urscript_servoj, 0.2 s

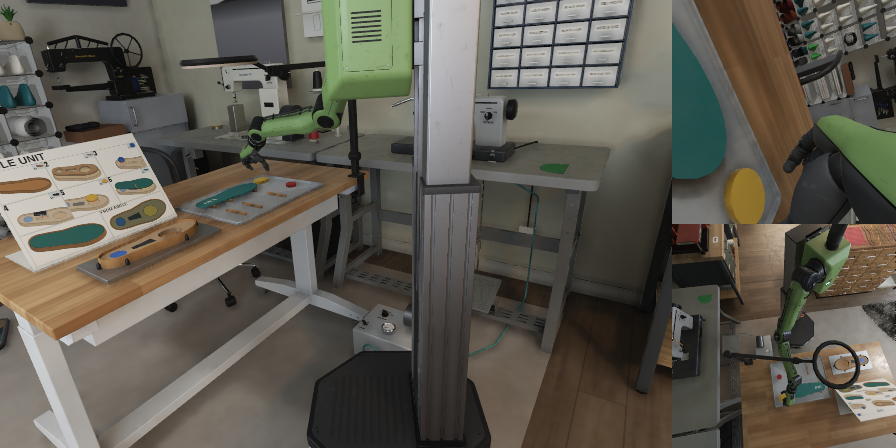R joints 17 40 59 -49 8, 487 -627 63, -22 -51 -83, 93 -38 -1, 40, tips 15 9 124, 15 84 125, 6 43 74, -10 40 66. Torso joints 753. Base. Camera 42 939 464, 9 -92 -38, -100 -7 -7
servoj([0.2908, 0.7013, 1.0278, -0.8526, 0.1378])
rq_move(150)
set_thumb([0.015, 0.009, 0.124])
set_index([0.015, 0.084, 0.125])
set_middle([0.006, 0.043, 0.074])
set_ring([-0.010, 0.040, 0.066])
set_torso([0.753])
set_base([0.000, 0.000, 0.0000])

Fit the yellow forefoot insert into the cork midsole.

servoj([0.3043, 0.6951, 0.9949, -0.8074, 0.1173])
set_base([0.000, 0.000, -0.0002])
